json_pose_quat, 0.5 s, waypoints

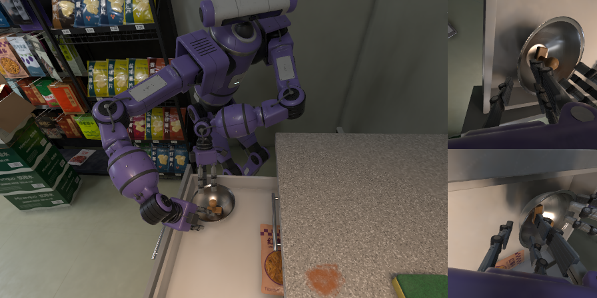R 399 -465 695, -7 51 -86, -44 76 48, 42. L 276 -360 695, 26 -29 -92, 89 -29 34, 43. Camera 857 -634 1447, -62 41 -66, 61 79 -9
{"right": {"position": [0.399, -0.465, 0.695], "rotation": [0.029, -0.227, 0.937, 0.266], "gripper": 0.042}, "left": {"position": [0.276, -0.360, 0.695], "rotation": [0.198, 0.803, 0.562, 0.022], "gripper": 0.043}}

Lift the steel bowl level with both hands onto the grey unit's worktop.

{"right": {"position": [0.398, -0.459, 0.677], "rotation": [0.030, -0.226, 0.937, 0.265]}, "left": {"position": [0.279, -0.364, 0.677], "rotation": [0.200, 0.802, 0.562, 0.021]}}
